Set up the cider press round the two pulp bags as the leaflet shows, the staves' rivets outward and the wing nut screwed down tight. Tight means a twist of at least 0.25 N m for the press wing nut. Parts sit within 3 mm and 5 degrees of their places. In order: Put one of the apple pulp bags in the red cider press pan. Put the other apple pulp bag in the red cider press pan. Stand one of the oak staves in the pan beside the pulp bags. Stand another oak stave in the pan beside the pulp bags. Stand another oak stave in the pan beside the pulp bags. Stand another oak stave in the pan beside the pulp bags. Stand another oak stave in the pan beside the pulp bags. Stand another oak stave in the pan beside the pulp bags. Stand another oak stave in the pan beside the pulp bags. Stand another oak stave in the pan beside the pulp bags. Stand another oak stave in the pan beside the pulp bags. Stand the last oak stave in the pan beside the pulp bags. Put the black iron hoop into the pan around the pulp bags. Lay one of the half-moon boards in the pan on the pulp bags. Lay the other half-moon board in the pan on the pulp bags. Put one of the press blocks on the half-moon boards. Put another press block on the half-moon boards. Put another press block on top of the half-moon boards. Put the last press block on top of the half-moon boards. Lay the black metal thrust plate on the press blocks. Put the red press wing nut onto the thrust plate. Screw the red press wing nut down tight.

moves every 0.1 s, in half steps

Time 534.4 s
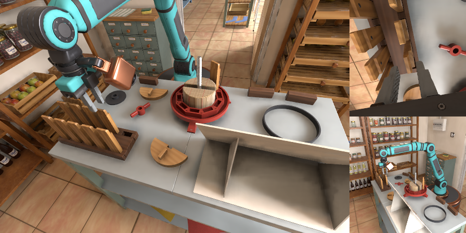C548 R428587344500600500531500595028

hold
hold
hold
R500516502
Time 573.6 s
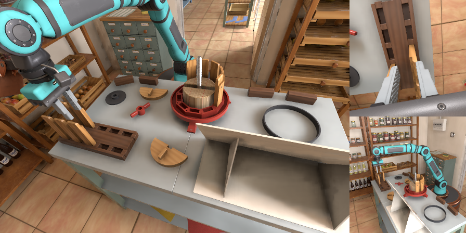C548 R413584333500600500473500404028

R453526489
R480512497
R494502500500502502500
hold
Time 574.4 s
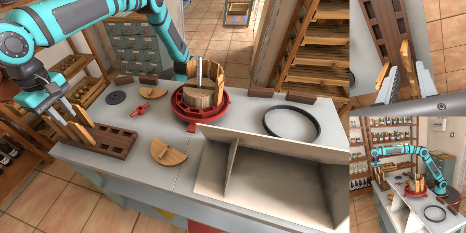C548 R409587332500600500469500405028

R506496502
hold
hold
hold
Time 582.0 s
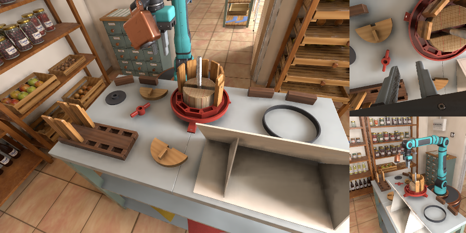C548 R477566379500600500597500474028

R375498461500430500500
R377508461500430500500
R377516461500430502500
R377520459498430502500
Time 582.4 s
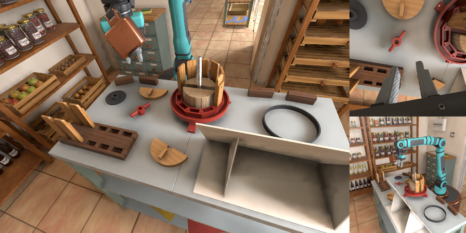C548 R457568372500600500599500515028

R377526461498430502500
R379526461500430500500
R379528461500430500500
R379530461500432500500
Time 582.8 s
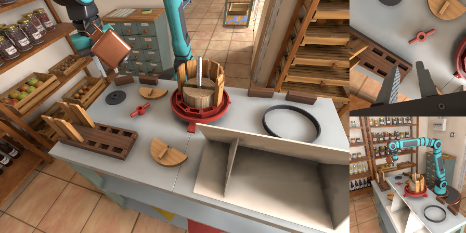C548 R436573364501600500584500554028

R379530461500432502500
R382532463500432502500
R383536461500432502500
R386540463500434500500
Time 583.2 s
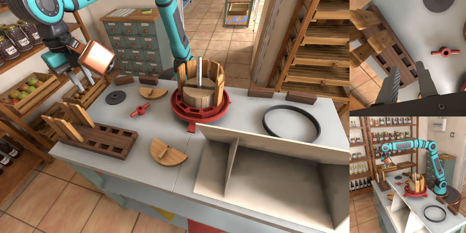C548 R416579357500600500557500582028

R394544466500438500500
R416542475498452500500
R445538483498468502500
R473522492498484502500
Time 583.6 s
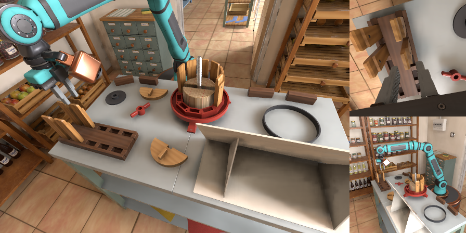C548 R402586353501600500533500595028

R492508498500492502500
hold
hold
hold
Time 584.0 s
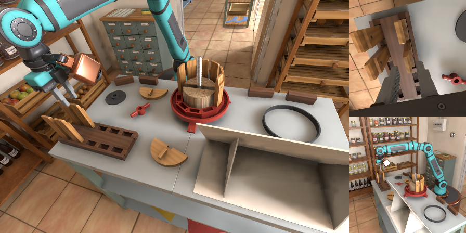C548 R401587353500600500530500595028

hold
hold
hold
hold
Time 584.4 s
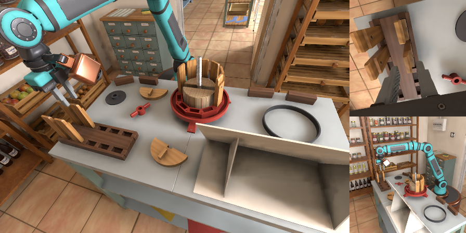C548 R401587353500600500531500595028

R502516502
R502534502
R502546502
R502542504
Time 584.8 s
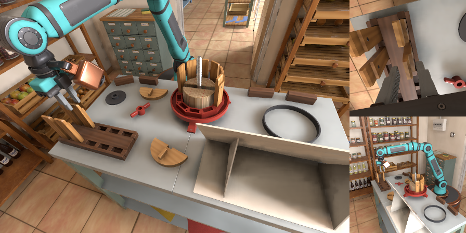C548 R401593352500600500531500595028

R502526504
R502512504500500500472
hold
hold
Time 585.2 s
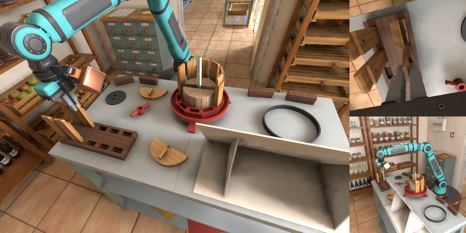C548 R401596353500600500531500595008

hold
R502494502
R502478502
R502456502
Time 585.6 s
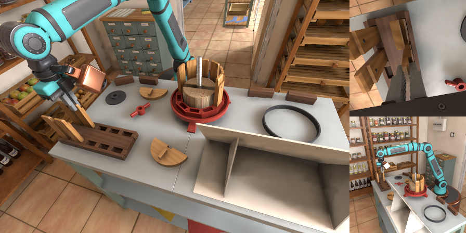C548 R401594353500600500531500595008

R512420501500506502500
R524394501500514500500
R552384499500532500500
R578392497500546500500
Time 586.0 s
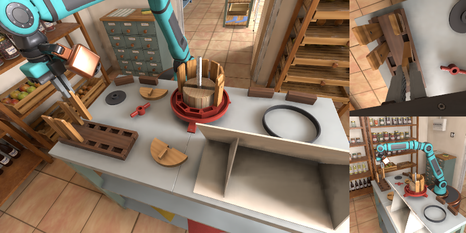C548 R406578352500600500541500591008

R604416496500560500500
R618436495500568500500
R624456495500572500500
R626470495500574500500
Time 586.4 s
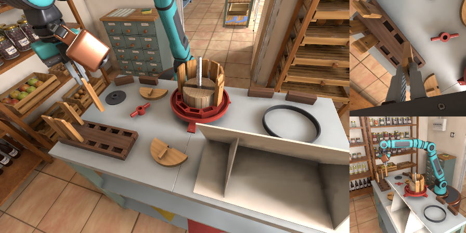C548 R425568351500600501573500569008

R626480495500576500500
R628486494498576500500
R628494494498576500500
R628498494498576500500
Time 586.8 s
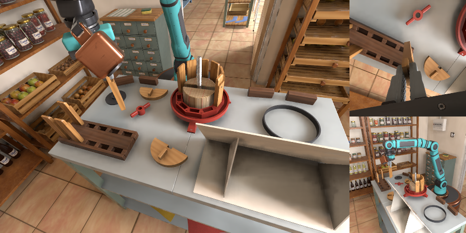C548 R446566350499600500595500530008

R628502496500576498500
R628504494500576498500
R628506496500576500500
R626508497500576500500
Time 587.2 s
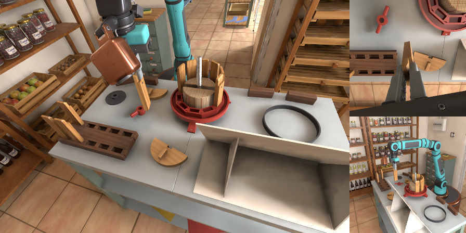C548 R468568349500600501599500486008

R626510499498576500500
R626510499498576500500
R626512501498578500500
R626512503500578500500
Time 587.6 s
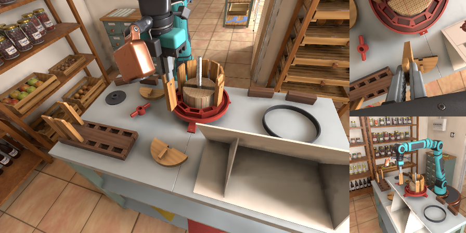C548 R489570349500600500583500444008

R624514505500578498500
R625516509500576498500
R619520517500576500500
R610524528500570500500
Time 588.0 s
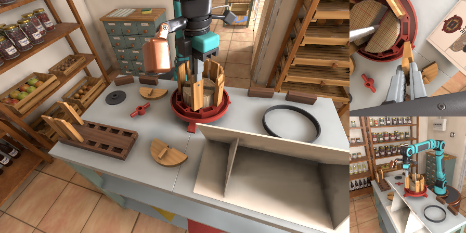C548 R509573350500600500550500414008

R578526535500554500500
R546522537500536500500
R518514527
R507506516500508498500
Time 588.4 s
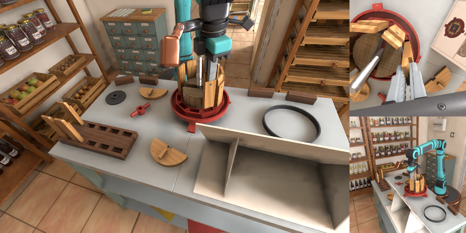C548 R517577355500600500531500405008

hold
hold
R500496502500500500500
R498498502
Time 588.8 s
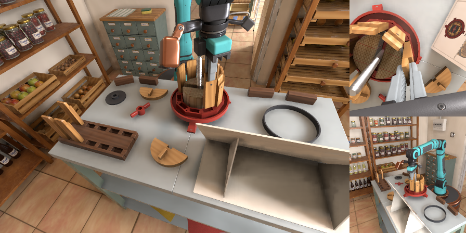C548 R518577356500600500531500405008

R498508502
R496520504500498502500
R498528504
R500528504
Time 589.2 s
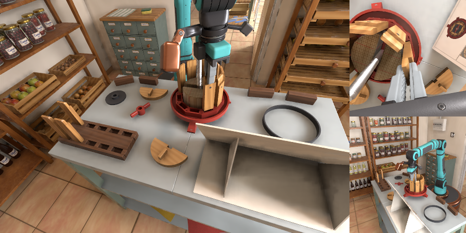C548 R517581356499600500531500405008

R500528502498500500500
R500530502
R500528502
R500522502
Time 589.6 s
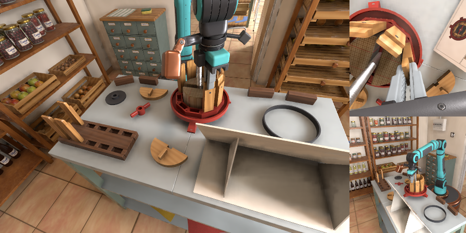C548 R517586356499600499531499405008

R500512502
hold
hold
R500502502500500500520
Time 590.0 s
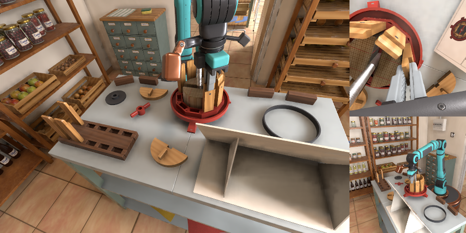C548 R517587356500600499531499405008

hold
hold
hold
R500492502
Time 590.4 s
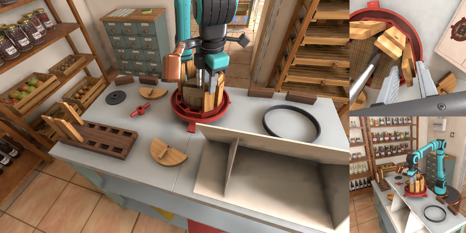C548 R517588356500600499531499405028

R500478502
R498458500
R490428501500502500500
R474408498500504500500
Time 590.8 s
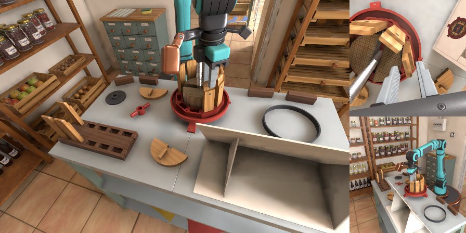C548 R517580356500600499531499405028

R437402492500510500500
R399414486500514500500
R367440482500520500500
R350466479500522500500
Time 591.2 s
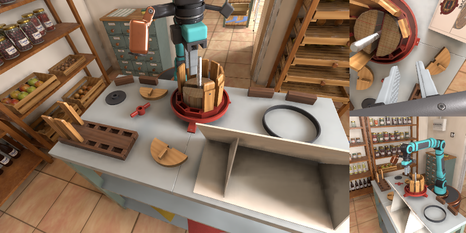C548 R500567353500600499523499403028

R344486477500524500500
R340498477500524500500
R340508477500524500500
R340516477500524502500
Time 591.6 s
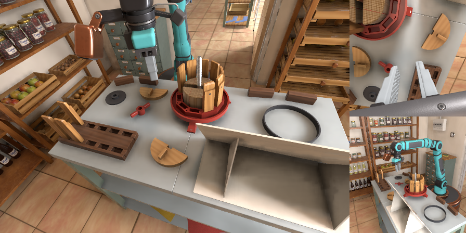C548 R477567349500600499511499401028

R342522479500524502500
R342526477500524502500
R344526477500524502500
R344528477500522502500
